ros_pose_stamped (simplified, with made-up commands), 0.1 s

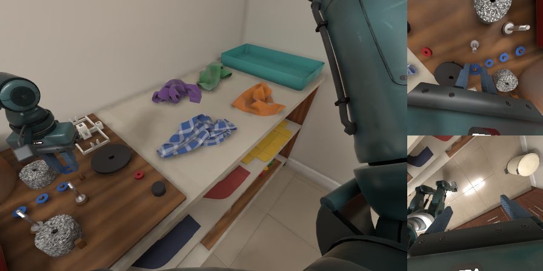R 164 -571 1192, 0 0 -100, 0 -100 0, 110. L 536 124 952, 1 0 -100, 30 95 1, 26. Base. Camera 104 -38 1330, 67 -34 -66, -46 -89 0
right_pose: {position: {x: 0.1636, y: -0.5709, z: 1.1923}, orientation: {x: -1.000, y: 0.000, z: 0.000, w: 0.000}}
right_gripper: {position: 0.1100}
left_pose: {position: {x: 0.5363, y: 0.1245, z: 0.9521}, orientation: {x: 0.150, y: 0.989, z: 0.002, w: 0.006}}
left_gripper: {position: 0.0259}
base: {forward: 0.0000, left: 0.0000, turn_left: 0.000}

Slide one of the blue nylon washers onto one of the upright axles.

right_pose: {position: {x: 0.1636, y: -0.5710, z: 1.1923}, orientation: {x: -1.000, y: 0.000, z: 0.000, w: 0.000}}
left_pose: {position: {x: 0.5157, y: 0.1246, z: 0.9649}, orientation: {x: 0.099, y: 0.995, z: 0.000, w: 0.000}}
left_gripper: {position: 0.0017}
base: {forward: -0.0002, left: 0.0002, turn_left: 0.000}
